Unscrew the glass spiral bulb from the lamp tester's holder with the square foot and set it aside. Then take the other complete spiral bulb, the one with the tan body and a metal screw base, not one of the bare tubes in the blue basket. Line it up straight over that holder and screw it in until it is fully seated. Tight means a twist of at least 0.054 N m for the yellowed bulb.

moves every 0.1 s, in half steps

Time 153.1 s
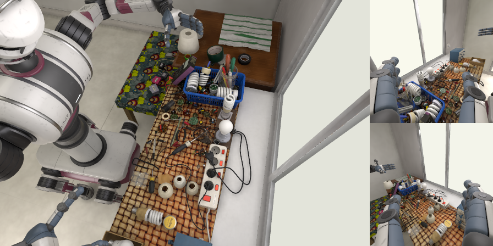C561 R440647261583507555555501417126t500425645i523574647m500574647r477574647e313635236 L497653434545507411411516457126t500576645i523426647m500426647r477426647e392662494

Rt500501500i500499500m500499500r500499500 Lt500499500i500501500m500501500r500501500
R504510500505490511500t500509500i500491500m500491500r500491500 L510506487500490485500t500491500i500509500m500509500r500509500
R511524504512476527500t500512500i500488500m500488500r500488500 L523516468499476463500t500488500i500512500m500512500r500512500e483534486
R517532503515468539500t500511500i500489500m500489500r500489500 L534522454502466451500t500489500i500511500m500511500r500511500e482558475
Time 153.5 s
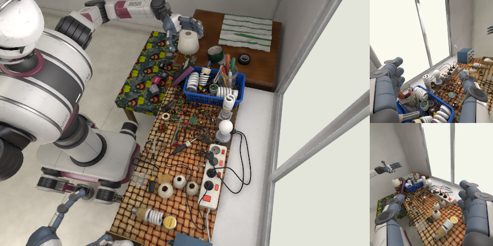C561 R441650262575514565564513424112t500434646i523564647m500564647r477564647e317631231 L500655430555498416420530447113t500567645i523436647m500436647r477436647e391665493

R519534504514466542500t500509499i500490499m500490499r500490499 L537524451508460453500t500491500i500511500m500511500r500511500e489572465
R518536507511470545500t500507499i500489499m500489499r500489499 L539522450515456460500t500493500i500511500m500511500r500511500
R518536507506474548500t500506500i500489500m500489500r500489500 L540522447524452470500t500494500i500511500m500511500r500511500
R518534505500478550500t500506500i500488500m500488500r500488500 L537518451531454482500t500494500i500511500m500511500r500511500
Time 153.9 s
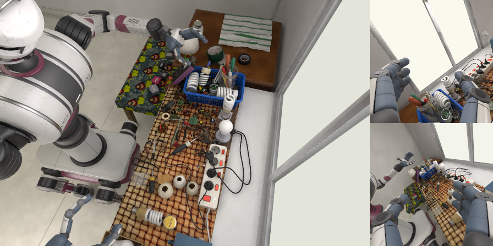C561 R445658264551531580569541440092t500442645i523551647m500551647r477551647e335624219 L509660420577491437452556433093t500559646i523448647m500448647r477448647e391675488

R518534507494482551500t500507500i500494500m500494500r500494500 L534514454537458495500t500493500i500511500m500511500r500511500
R517534508490486551500t500508500i500495500m500495500r500495500 L533512455541464504500t500492499i500510500m500510500r500510500e624308552
R517534508485490550500t500509500i500496500m500496500r500496500 L533516450544472511500t500491499i500504500m500504500r500504500
R519534509479494551500i500499500m500499500r500499500 L534518454548478520500t500490500i500504500m500504500r500504500
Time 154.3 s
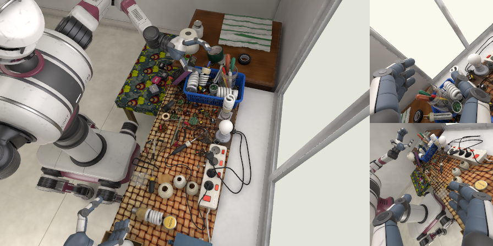C561 R448666265527552581556560442077t500449645i523544647m500544647r477544647e351626212 L517663411590510457464574443075t500551645i523458647m500458647r477458647e413642497

R518534512474500549500t500506500i500495500m500495500r500495500 L532516459551486526500t500490500
R516534511469506544500t500501499i500499500m500499500r500499500 L528514464552492529500t500498500i500503500m500503500r500503500
R516534511466512541500t500503499 L527510466551498532500t500488499i500509499m500509499r500509499
R517534510462516539500t500507500i500496500m500496500r500496500 L527510468550506533500t500496500i500501500m500501500r500501500
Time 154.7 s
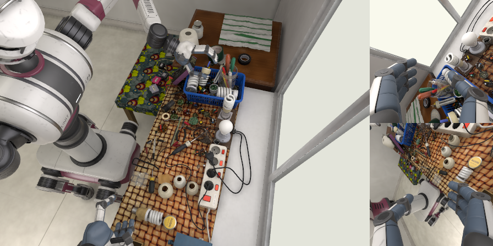C561 R451674267510575565532559426072t500453645i523543647m500543647r477543647e366632209 L523667403585543470449581471061t500542645i523463646m500463646r477463646e435622490

R516534512460520533500t500518498i500490499m500490499r500490499 L527510468548512535500t500490499i500504500m500504500r500504500e572366420
R515536513459524525500t500501500i500501500m500501500r500501500 L526508471547514536500t500501500i500496500m500496500r500496500e561360405
R514536511458530519500 L525506472545518537500
R514534511456534513500 L524508474544524540500
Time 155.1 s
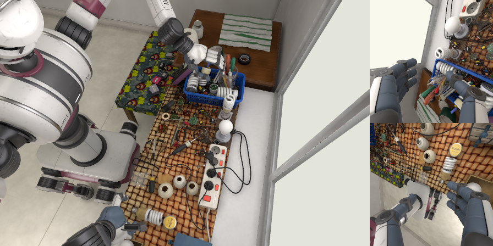C561 R454682269505593538507537407066t500458645i523541647m500541647r477541647e381638209 L528669397567571480428569506061t500540645i523461647m500461647r477461647e449594471

R515534513458534508500 L526508475541528539500e533404378
R514536511459536501500i500501500m500501500r500501500 L527506473537530538500e540458403
R512540512461536495500 L525512472535532539500
R512546512468532492500 L526522475529530535500
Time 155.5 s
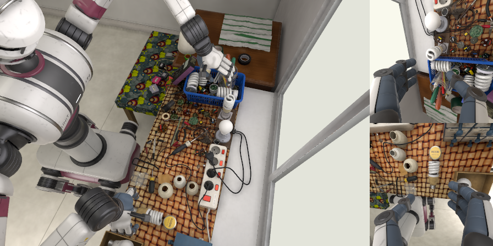C561 R457690271511599507482509402070t500456645i523543647m500543647r477543647e394643211 L534672392542590491418542538063t500541645i523460646m500460646r477460646e457583449

R511558510477526493500 L532540477521526528500
R510570509484516494500e528538514 L536554482513518518500
R510576507492508497500 L538564487507510510500
R507564506 L532556493503504503500
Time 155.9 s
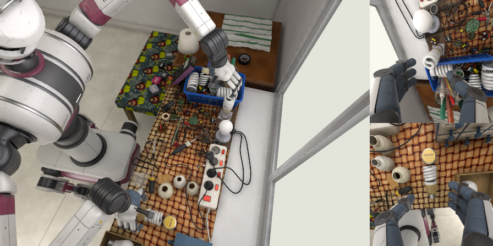C561 R459705272514599496472500404070t500456645i523543647m500543647r477543647e400650213 L541683389529596495418527551063t500541645i523460646m500460646r477460646e469593440

R503542503 L520538496
R501520502 L511518500
R498508501 L504506500
R500502500 L502500499500500500500
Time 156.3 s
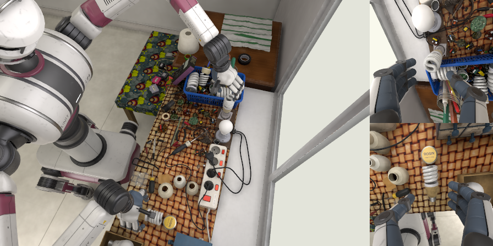C561 R460709273514599496472500404070t500456645i523543647m500543647r477543647e401652214 L543687388529595495418528551063t500541645i523460646m500460646r477460646e472596438

hold
hold
R500526500 L508512499501492513500
R500554500t500501500i500499500m500499500r500499500 L518524496503484527500
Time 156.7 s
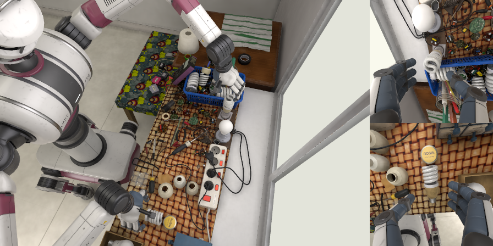C561 R460713273514599496472500404070t500456645i523543647m500543647r477543647e400652214 L544688388523597497415522548063t500541645i523460646m500460646r477460646e473598436

R500566500 L520534496503482531500
R500558500t500503500i500497500m500497500r500497500e496526506 L515534495501486528500t500499500
R498548501t500504500i500498500m500498500r500498500e496524506 L510532498500490520500t500496500i500502500m500502500r500502500
R497544499i500497500m500497500r500497500e496520506 L505534498502494514500t500497500i500503500m500503500r500503500
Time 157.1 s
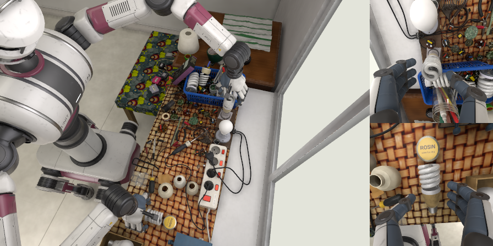C561 R460725273514599496472500404065t500458645i523541647m500541647r477541647e400657215 L547696388505600499408505540061t500540645i523461646m500461646r477461646e479609428

R500540500i500499500m500499500r500499500 L504536498502498510500i500502500m500502500r500502500
R500534500t500506500i500496500m500496500r500496500 L503534501501500508500t500493499i500504500m500504500r500504500
R498520501t500502500i500499500m500499500r500499500 L500520500t500498500i500501500m500501500r500501500
Rt500506500i500497500m500497500r500497500 L500508500t500494499i500503500m500503500r500503500
